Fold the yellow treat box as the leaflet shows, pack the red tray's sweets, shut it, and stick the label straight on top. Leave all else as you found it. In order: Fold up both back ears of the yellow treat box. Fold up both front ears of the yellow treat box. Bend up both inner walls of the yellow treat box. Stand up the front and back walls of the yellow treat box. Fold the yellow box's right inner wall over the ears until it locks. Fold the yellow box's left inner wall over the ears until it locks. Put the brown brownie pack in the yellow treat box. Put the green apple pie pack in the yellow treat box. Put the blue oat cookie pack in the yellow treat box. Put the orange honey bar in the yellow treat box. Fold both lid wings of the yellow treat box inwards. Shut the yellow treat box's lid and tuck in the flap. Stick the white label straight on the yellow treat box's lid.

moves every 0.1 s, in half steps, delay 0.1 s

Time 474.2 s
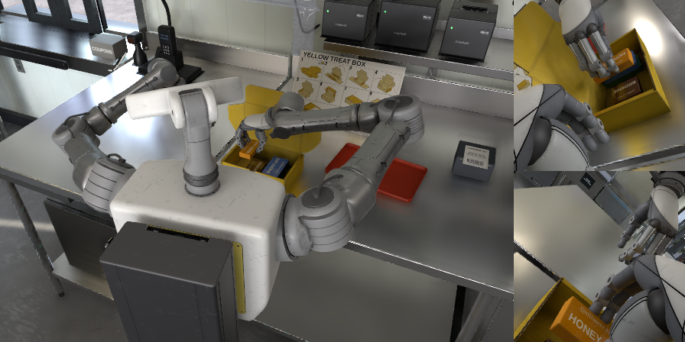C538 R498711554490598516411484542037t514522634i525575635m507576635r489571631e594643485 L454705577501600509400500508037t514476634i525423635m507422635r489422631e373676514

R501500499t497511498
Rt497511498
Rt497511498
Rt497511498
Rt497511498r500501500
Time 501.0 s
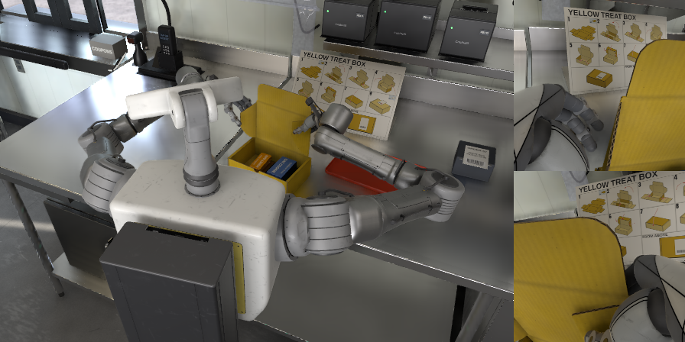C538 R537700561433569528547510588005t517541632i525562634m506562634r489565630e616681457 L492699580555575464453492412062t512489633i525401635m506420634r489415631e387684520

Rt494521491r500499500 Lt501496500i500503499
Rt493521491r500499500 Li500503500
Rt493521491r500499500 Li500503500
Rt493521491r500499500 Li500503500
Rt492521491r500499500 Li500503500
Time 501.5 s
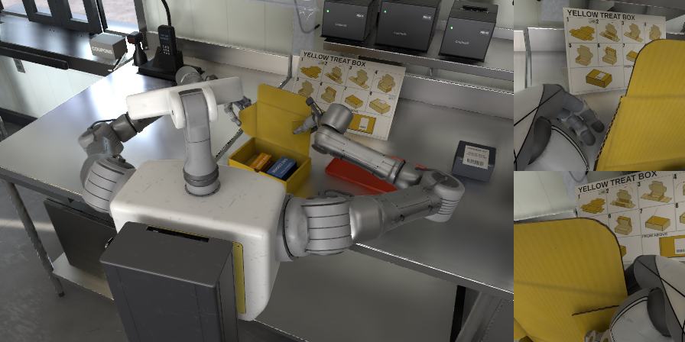C538 R537700561433569528547510588005t517541632i524562634m506562634r489564630e616681457 L492699580555575464452492412060t513486634i525405635m506413635r489413631e387684520

Rt492521491m499489494r500499500 Li500503500
Rt492521491r500499500
Rt492521491m500488494r500499500 L497498503501502501500i500503500
Rt491521491m500488494r500499500 L481496517503510503500i500503500
Rt491521491 L471496534505518506500i500503500
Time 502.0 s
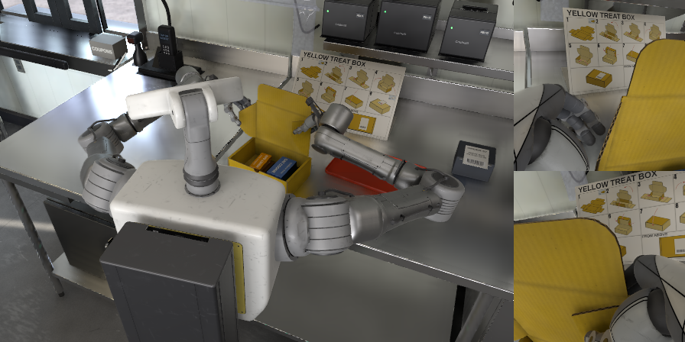C538 R537700561433569528547510588005t517541632i524562634m507562634r489563630e616681457 L492699581554576463451492413058t513486634i525410635m506413635r489413631e387684520

Rt491521491r500499500 L488496540504520504500i500503500
Rt491521491i499488496 L513498532503520503500
Rt491521491 L528498513500518500500
Rt491521491r500498500 L529498496500516500500
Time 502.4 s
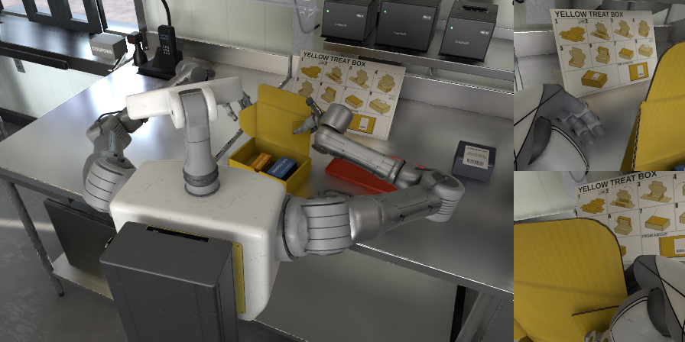C538 R538700561433569528547510587005t517541632i525562634m507561634r489562630e616681457 L491699588546578458439493421056t513486634i525413635m506413635r489412631e393680524

Rt491521491 L528498480499516499500
Rt491521491 L531498472496518498500
Rt491521491r500498499 L537500466494516497500
Rt491521491m499488493 L540498469494512497500
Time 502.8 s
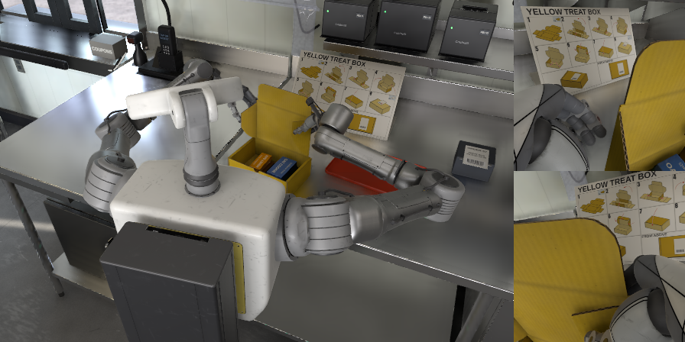C538 R538700561433569528547510587005t517541632i525561635m507561634r489561631e616681457 L496699584541576450430492429059t512488634i525413635m506413635r489412631e400680526

Rt491521491 L525498480497508497500t501496501
Rt491521491
Rt491521491r500499500 Lt501495501
Rt491521491
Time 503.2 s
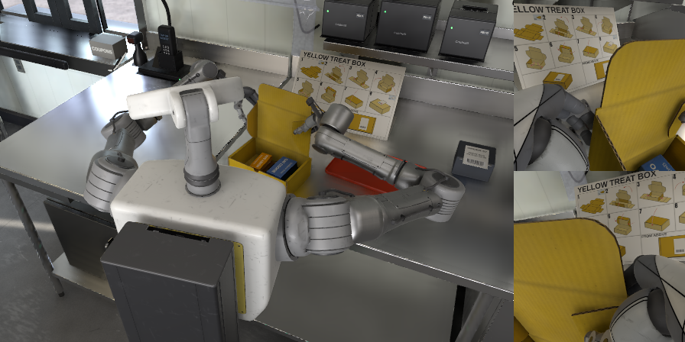C538 R538700561433569528547510587005t517540632i525561635m507561634r489561630e616681457 L501699581540575447427492433058t512487634i525413635m506413635r489412631e403680527

Rt491521491 L500500497t500497500i500502500m500502500r500502500
Rt491521491i498489496m499488493r500498499 L510500496497498500500t501495499i500506500m500505500r500506500
Rt491521491 L519500494494498500500t501492499i500509500m500509500r500509500
Rt491521491 L523500493494498500500t502489500i500510500m500510500r500510500
Rt491521491r500499500 L522500491496498498500t502488500m500511500r500511500
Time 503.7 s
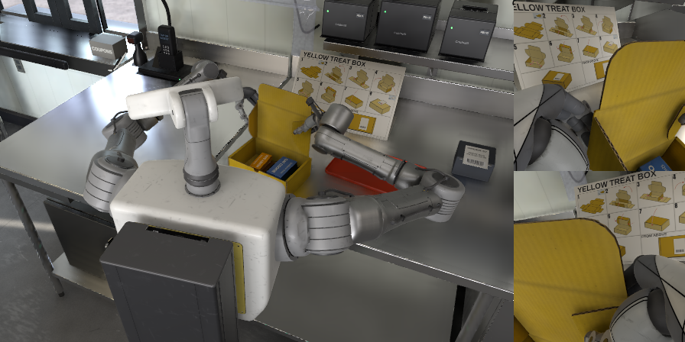C538 R538700561433569528547510587005t517540632i525561635m507561634r489561630e616681457 L502699580541574446427491432050t513484634i525418635m506418635r489418631e405680527

Rt491521491 L519500491496496496500t502489500i500497500m500511500r500511500
Rt491522491m499488493 L517500492496492496500t500494499i500503500m500500499r500503500
Rt491522491 L514500495496490498500t501483496i500509498m500502498
Rt491522491r500498499 L511500498496490498500t502473491i499517496m500503497r500498500
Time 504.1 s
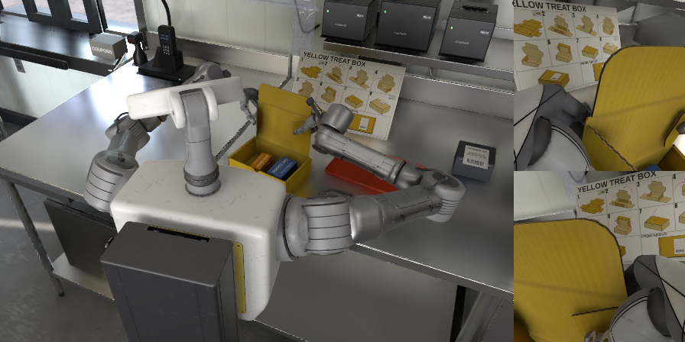C538 R538700561433569528547510587005t517540632i524561635m507561634r489561630e616681457 L506699579544571445429490430037t514478635i525421635m506428635r489430631e406682527

R496502501500496500500t491522491 L501500499497486497500t502473491i499514496m500506498r500503499
R490502504500494500500t491522491 L492500497497482497500t501477493i499516496m500509499r500504499
R487500506499494499500t491522491r500499500 L485498495499480499500t498490497i499514496e469506490
R486500505499494499500t491522491 L483498496500480500500t497493498i499514496m500506499r500503500
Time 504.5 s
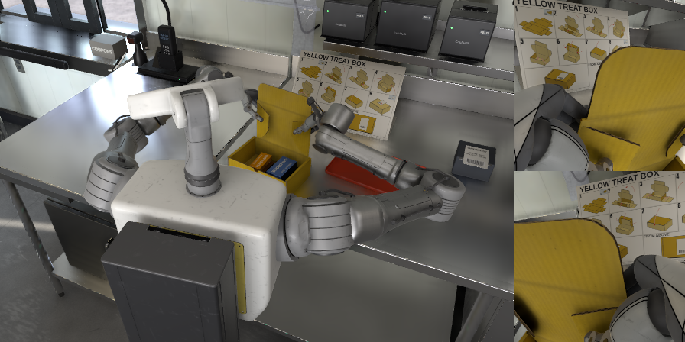C538 R537700561432568527546510588005t517540632i524561635m507561633r489560630e616681457 L508700579550569448436489424007t518456629i524433633m506432633r489430631e404684526

R487502506500492500500t491522491i499490496 L483498496500480500500t497494497i499511496
R488502505500492500500t491522491m499487493r500498499 L482498495500480500500t498487496i499513496m500507498r500502500
R488502505500494500500t491522491 L480498493500480500500t498487495r500502499
R487500506499494499500t491522491i499491496 L479498492500480500500t498486496i498513496m500507498r500502499
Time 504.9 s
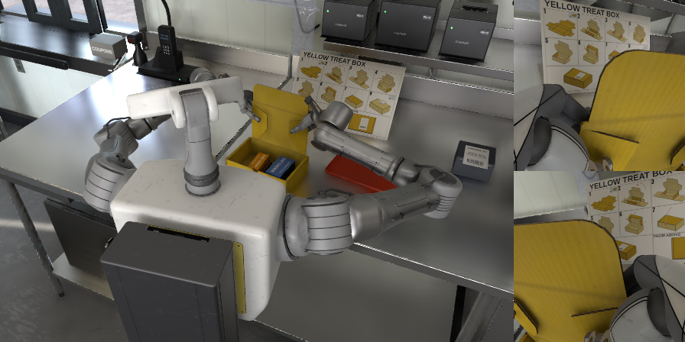C538 R535700562431569523541511591005t517540632i525561635m508561633r489561630e615680459 L505700579557569455448488416003t518457630i524438633m506436633r489433631e397685523

R484500506500492500500t491522490m497488493 L478500490499480499500t498485495i498514495m500509497r500502500
R486500505500494500500t491522491 L478500490499482499500t496492498i498510497m500507498r500500501
R491500502t491523491i498492497 Lt496491497
Rt491523491m499487493 L496500496t496488496i498511496m499508497r500502499
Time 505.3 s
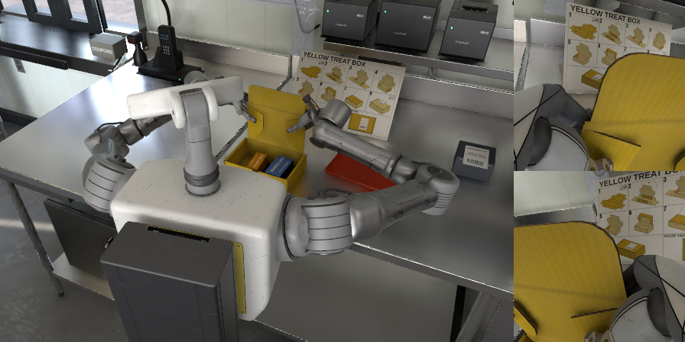C538 R532700564430569520537511592005t517539632i525560634m506560633r489561630e614679461 L501699579563569464460489409003t517458631i525439634m507437634r489434631e390687520

R500502500500500500500t491523490m500487492 Lt497484494i498512495m499509496r500503499
Rt491523490 Lt497483493i498513494
Rt491523490 Lt497482492i498514494m500511495
Rt496516495i499494498m499491495r500499500 Lt497487495i499510496m500508497r500501500
